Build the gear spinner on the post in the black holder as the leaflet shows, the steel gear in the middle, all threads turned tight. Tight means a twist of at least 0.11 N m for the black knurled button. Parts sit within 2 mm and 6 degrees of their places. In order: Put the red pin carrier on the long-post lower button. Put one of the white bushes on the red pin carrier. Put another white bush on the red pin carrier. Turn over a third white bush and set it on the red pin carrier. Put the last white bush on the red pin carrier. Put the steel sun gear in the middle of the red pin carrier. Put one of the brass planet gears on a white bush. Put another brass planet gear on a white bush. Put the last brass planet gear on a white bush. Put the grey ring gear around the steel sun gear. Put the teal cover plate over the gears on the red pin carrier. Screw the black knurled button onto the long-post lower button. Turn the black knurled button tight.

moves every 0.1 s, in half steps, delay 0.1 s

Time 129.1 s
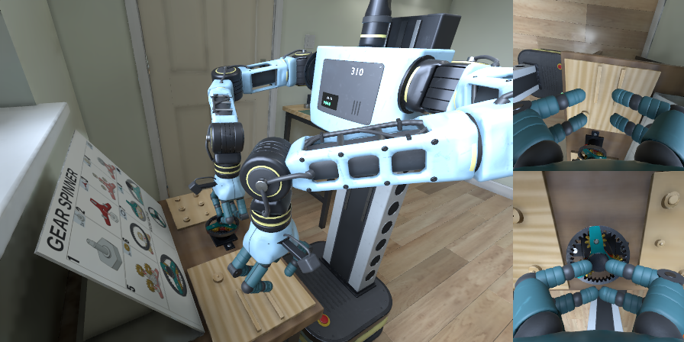C527 R487597378500600496454503589014t519485609i519516609m481508605r481492605e481524455 L511587327507600505419508442029t519523609i519478609m481478609r481523609e579509311

R488502516500400500500t500495500i500505500m500505500r500495500
R482500516500364500500e496496508
R480500514500346500500i500502500e498496502
R476498510500338500500t500501500m500505501r500495501e500494496
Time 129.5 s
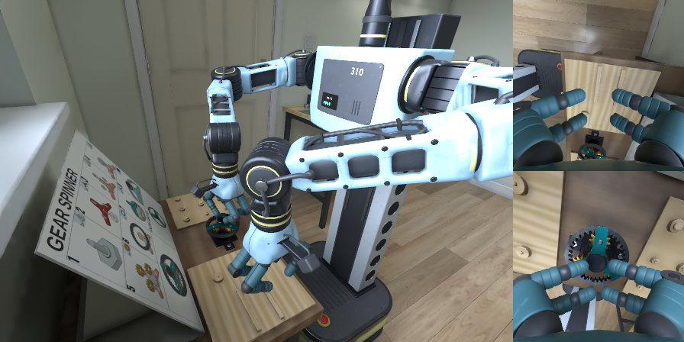C527 R486597380501600497424503564022t519481609i519519609m481511605r481489605e480524456 L511587327507600505419508442029t519523609i519478609m481478609r481523609e579509311

R476498504500336500500t500501500m500506503r500494503e502494492
R474498500500336502500r500494503
R476500494500334502500m500504503
R478498488500334502500t500499501r500498502
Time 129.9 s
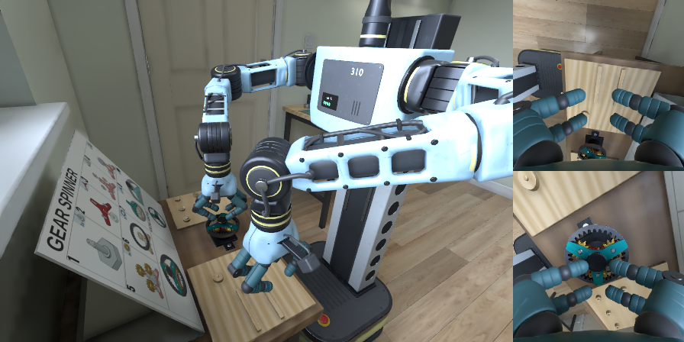C527 R482597380503600499401503484022t519481609i519520609m481517607r481483607e480523455 L511587327507600505419508442029t519523609i519478609m481478609r481523609e579509311

R482498484500334502500e514502468
R488500480500334502500r500499501e516500466
R492500478500336502500e516494470
R498500478498336500500e516500466
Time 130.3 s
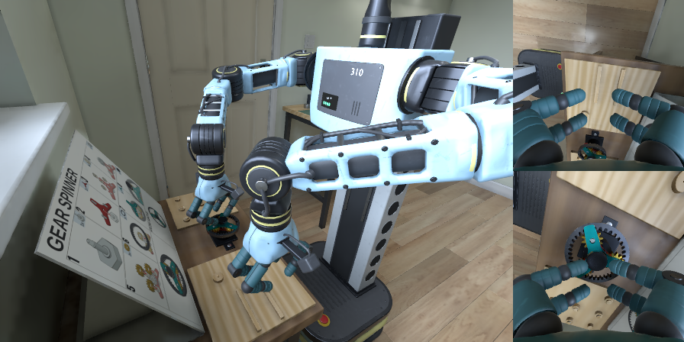C527 R478597378502600502449503414023t519480609i519520609m481519609r481481609e482523452 L511587327507600505419508442029t519523609i519478609m481478609r481523609e579509311

R502498476498336500500e516500470
R508498478498334500500e514502474
R514498480498334500500e512502478
R518498482498334500500e510500482
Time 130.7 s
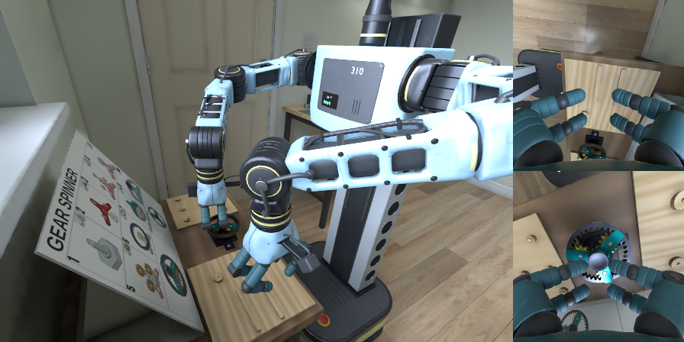C527 R478597374501600502533502406023t519480610i519520609m481519609r481481609e484523447 L511587327507600505419508442029t519523609i519478609m481478609r481523609e579509311

R522498486498334500500e508500486
R524498492498336500500e504498494
R526498498498336500500e500498500
R526500502498336500500e498498504
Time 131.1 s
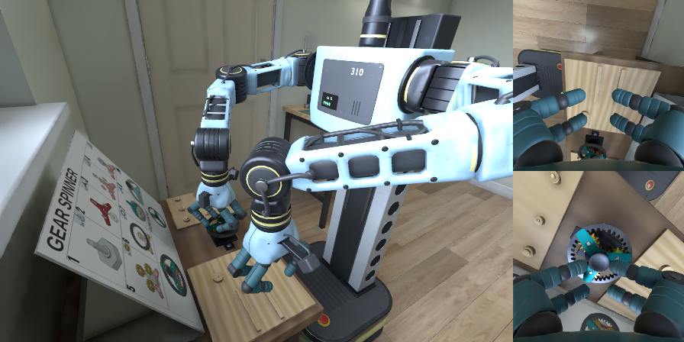C527 R481597372499600501594501465023t519480610i519520609m481519609r481481609e485523445 L511587327507600505419508442029t519523609i519478609m481478609r481523609e579509311

R526500508498334500500e496500504
R524498514500334498500e494496512
R522498518500336498500e492496514
R518498522500336498500e492498512
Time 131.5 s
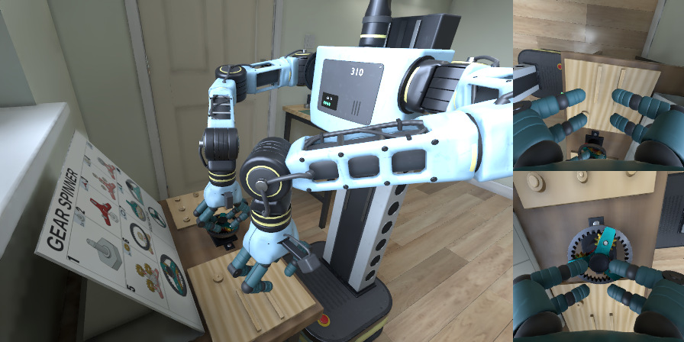C527 R485597372499600500587501549023t519480610i519520609m481519609r481481609e484522446 L511587327507600505419508442029t519523609i519478609m481478609r481523609e579509311

R514500524500344500500e490498518
R508500520500384500500
R504500514500430500500
hold
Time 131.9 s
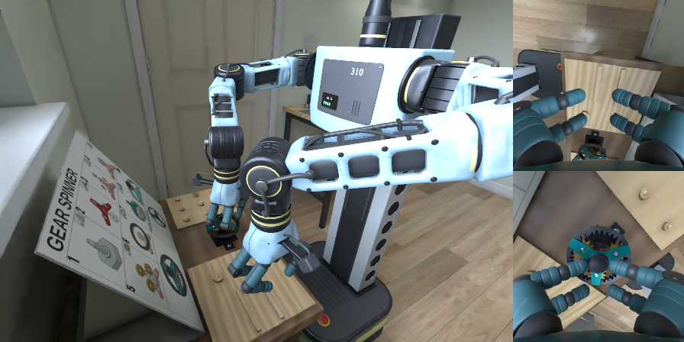C527 R487597375500600500524500597023t519480610i519520609m481519609r481481609e483521449 L511587327507600505419509442029t519523609i519478609m481478609r481523609e579509311

hold
hold
hold
Rt500505499i500495500m500495500r500505500
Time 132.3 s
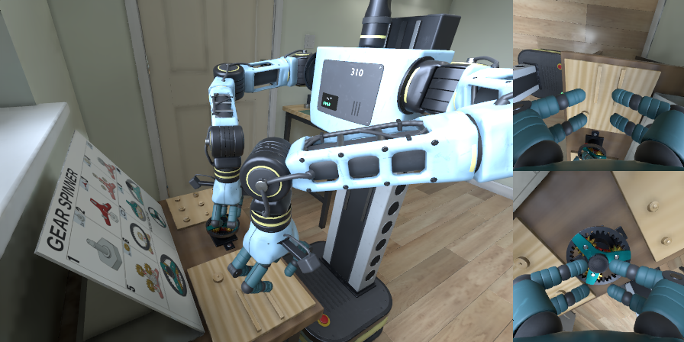C527 R487597375500600500510500599023t519480610i519520609m481519609r481481609e482521449 L511587327507600505419508442029t519523609i519478609m481478609r481523609e579509311

hold
Rt500505500i500495500m500495500r500505500
Rt500499500i500500499m500495500r500505500
Rt500501499i500497498m500499499r500502499
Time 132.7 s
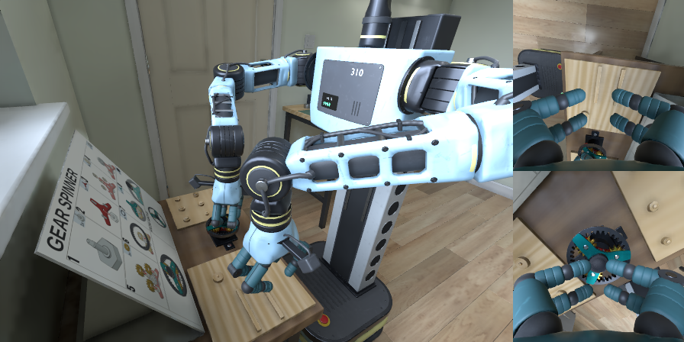C527 R487597375500600500510500599016t519484609i519516609m481514609r481486609e482521449 L511587327507600505419508442029t519523609i519478609m481478609r481523609e579509311

Rt500504498i500494497m500496497r500504497
R502500500500508500500t500505498i500494497m500496497r500504497
R500500494500548500500i500494497r500504497
R496500488500596500500t500505497i500492496m500497498r500503498
